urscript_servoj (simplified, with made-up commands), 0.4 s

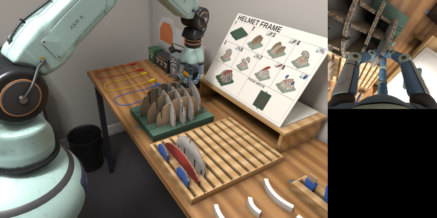R joints -18 44 76 1 53 19, 567 197 120, 1 5 -100, 100 -3 1, 6, tips 0 -16 146, 8 5 146, -6 5 145. Torso joints 291. Base. Camera 34 -594 587, 39 75 -53, 88 -47 -1
servoj([-0.3095, 0.7609, 1.3227, 0.0127, 0.9221, 0.3279])
rq_move(244)
set_thumb([0.000, -0.016, 0.146])
set_index([0.008, 0.005, 0.146])
set_middle([-0.006, 0.005, 0.145])
set_torso([0.291])
set_base([0.000, 0.000, 0.0000])

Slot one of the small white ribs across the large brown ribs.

rq_move(216)
set_thumb([0.000, -0.019, 0.146])
set_index([0.016, 0.009, 0.146])
set_middle([-0.016, 0.009, 0.146])
set_base([0.000, 0.000, -0.0002])
